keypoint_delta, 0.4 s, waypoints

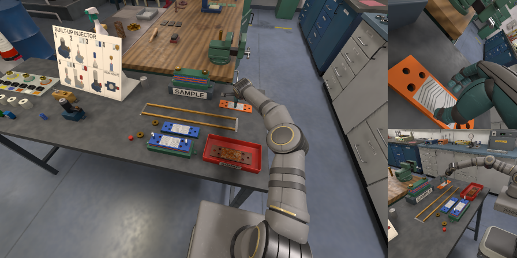R 229 619 661, 4 100 2, 31 -3 95, 40, tips 13 13 105, 18 66 105, 4 66 105. Base. Head 13 52. Camera 647, 0 79 61, 100 0 0

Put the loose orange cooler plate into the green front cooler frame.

R451498511492499514468500495t500506500i500493500m500493500 B500500500 E501500
